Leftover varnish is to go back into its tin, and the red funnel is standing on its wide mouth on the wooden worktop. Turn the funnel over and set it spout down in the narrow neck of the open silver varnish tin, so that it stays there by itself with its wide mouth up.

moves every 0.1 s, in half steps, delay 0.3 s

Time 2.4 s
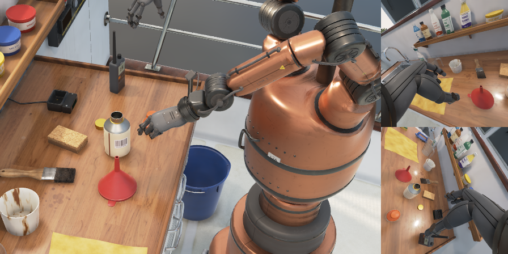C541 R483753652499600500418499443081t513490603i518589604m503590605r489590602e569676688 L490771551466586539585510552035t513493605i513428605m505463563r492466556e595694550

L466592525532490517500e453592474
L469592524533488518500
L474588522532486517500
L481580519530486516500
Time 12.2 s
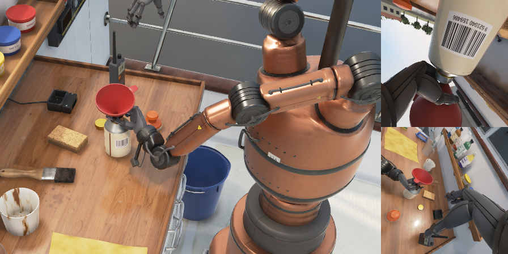C541 R483753653499600500418499443081t513490603i518589604m503590605r489590602e569676688 L460806611408462511488500401033t509498604i512443607m505462553r492464547e555768579

Li499488498
Lt500499500i499488498
hold
Li499495498
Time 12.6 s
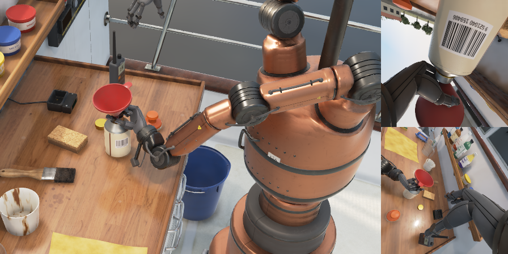C541 R483753653499600500418499443081t513490603i518589604m503590605r489590602e569676688 L460806611408462511488500401042t509499604i510427607m505462553r492464547e555768579

hold
L505500498t500501500
L510500499501500498500
L512500500i500496499
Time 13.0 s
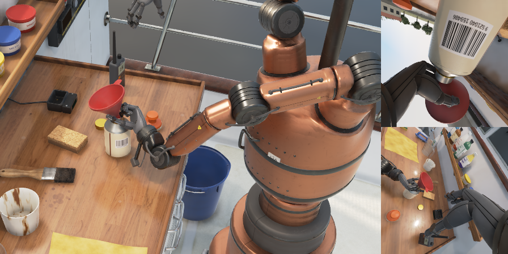C541 R483753653499600500418499443081t513490603i518589604m503590605r489590602e569676688 L460806611408462511488500401046t509498604i509418605m505462553r492464547e555768579

L513502498i501496499
L514504499t500501500i503496499
L517504498
L517502498
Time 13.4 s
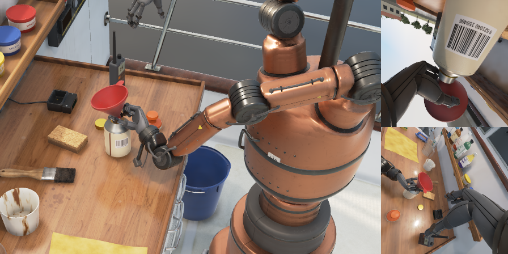C541 R483753653499600500418499443081t513490603i518589604m503590605r489590602e569676688 L462806610408463511488500401047t509499604i509418605m505462553r492464547e555766578

L520502497i502495499
L524504497t500501500i504495499
L530502496500500496500
L540496494500500491500t499501500i503498500
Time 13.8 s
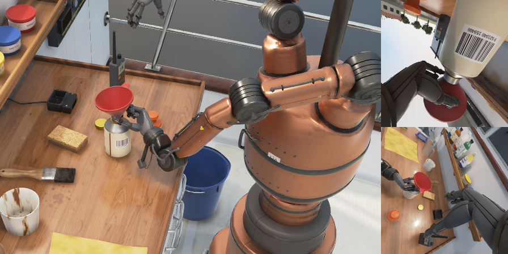C541 R483753653499600500418499443081t513490603i518589604m503590605r489590602e569676688 L465807610408463511488500401047t509500604i512419606m505462553r492464547e555764577

L551494494498500487500i502499500
L563488493497500485500
L568484492498500483500i501500500
L566482493498500483500
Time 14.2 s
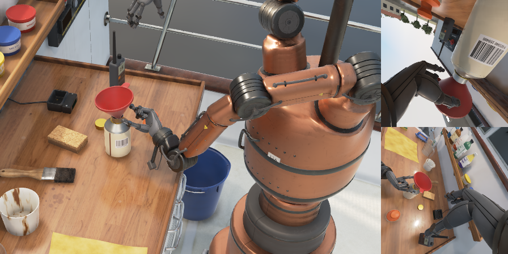C541 R483753653499600500418499443081t513490603i518589604m503590605r489590602e569676688 L473807609406467510489501401051t508501604i516414605m505462553r492464547e554758574

L557480495499500486500
L543482496500500488500
L527486497499502490500
L513492498
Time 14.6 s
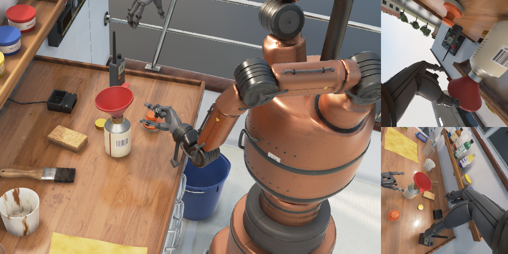C541 R483753653499600500418499443081t513490603i518589604m503590605r489590602e569676688 L487804608403479511489500401051t508501604i517414605m505462553r492464547e556743570

hold
hold
hold
hold
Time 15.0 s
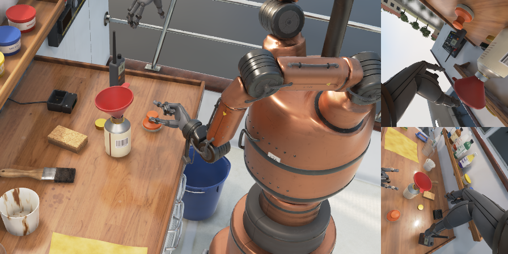C541 R483753653499600500418499443081t513490603i518589604m503590605r489590602e569676688 L492802607402485512488500401051t508501604i518414605m505462553r492464547e558735569

hold
hold
hold
hold
